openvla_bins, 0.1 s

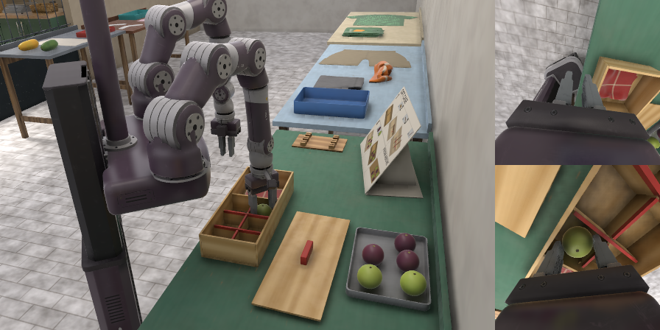R 49 134 1380, 5 88 46, -88 26 -40, 57. L -72 -47 1566, 4 89 45, 95 11 -30, 22. Base. Camera 809, -4 -89 -46

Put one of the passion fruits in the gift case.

128 124 126 128 128 128 154 128 128 128 128 128 128 59 128 128 128
